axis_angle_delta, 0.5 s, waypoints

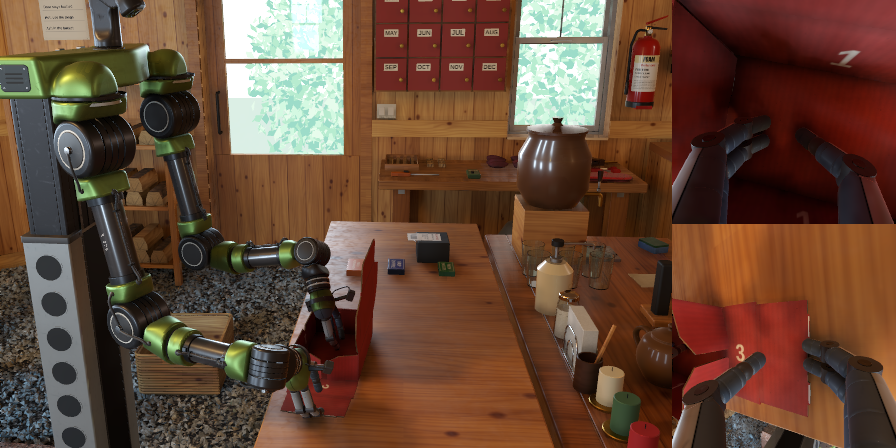R 524 -241 850, 29 42 -86, -1 -90 -44, 40, tips 0 -29 145, 12 28 147, -12 28 146. L 537 47 842, 28 11 -95, 4 -99 -11, 27, tips 0 21 145, 12 -22 146, -12 -23 146. Base. Camera 716 -1502 1650, -11 95 -30, 99 11 -1

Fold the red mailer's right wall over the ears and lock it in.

right position: 0.3 1.1 0.6; rotation: -0.96 0.14 -0.25 4.8; gripper: 4.0; thumb: 0.0 0.0 0.0; index: 0.0 -0.1 0.0; middle: 0.0 -0.1 0.1
left position: -0.2 0.4 -1.7; rotation: 0.88 0.48 0.04 2.0; gripper: 4.4; thumb: 0.0 1.7 0.4; index: 0.0 0.0 -0.1; middle: 0.0 0.0 0.0
base: 0.0 0.0 0.0
